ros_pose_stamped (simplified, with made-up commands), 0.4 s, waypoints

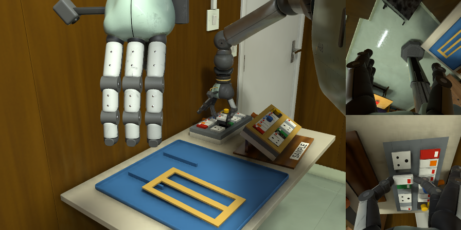R 305 -697 87, 0 0 -100, 85 -53 0, 39, tips 0 -29 145, 23 99 132, 0 27 146, -23 100 131. L 418 245 457, 0 0 -100, 0 -100 0, 126, tips 0 76 145, 23 -74 147, 0 -74 147, -23 -74 147. Base. Camera 333 641 598, 12 -93 -35, -99 -12 -2
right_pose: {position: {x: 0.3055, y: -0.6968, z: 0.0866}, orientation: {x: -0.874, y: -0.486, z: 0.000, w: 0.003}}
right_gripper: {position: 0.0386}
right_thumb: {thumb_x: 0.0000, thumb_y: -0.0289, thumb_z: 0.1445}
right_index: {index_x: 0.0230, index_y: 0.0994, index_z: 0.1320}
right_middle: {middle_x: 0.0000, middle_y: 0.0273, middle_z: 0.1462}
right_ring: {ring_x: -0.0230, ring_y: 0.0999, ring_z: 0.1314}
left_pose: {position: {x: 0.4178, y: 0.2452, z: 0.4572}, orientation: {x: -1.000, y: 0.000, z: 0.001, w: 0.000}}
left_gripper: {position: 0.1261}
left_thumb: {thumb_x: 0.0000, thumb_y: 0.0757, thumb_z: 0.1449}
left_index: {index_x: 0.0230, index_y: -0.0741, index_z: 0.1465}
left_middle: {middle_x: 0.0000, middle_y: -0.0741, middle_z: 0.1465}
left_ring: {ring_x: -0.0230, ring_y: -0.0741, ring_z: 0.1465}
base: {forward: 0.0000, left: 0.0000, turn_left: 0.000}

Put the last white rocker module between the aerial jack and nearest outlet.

right_pose: {position: {x: 0.3053, y: -0.6952, z: 0.0804}, orientation: {x: -0.873, y: -0.487, z: 0.001, w: 0.003}}
right_gripper: {position: 0.0244}
right_thumb: {thumb_x: 0.0000, thumb_y: -0.0098, thumb_z: 0.1393}
right_index: {index_x: 0.0230, index_y: 0.1028, index_z: 0.1291}
right_middle: {middle_x: 0.0000, middle_y: -0.0005, middle_z: 0.1357}
right_ring: {ring_x: -0.0230, ring_y: 0.1032, ring_z: 0.1282}
left_pose: {position: {x: 0.4178, y: 0.2461, z: 0.4571}, orientation: {x: -1.000, y: 0.000, z: 0.000, w: 0.000}}
base: {forward: 0.0002, left: 0.0002, turn_left: 0.000}
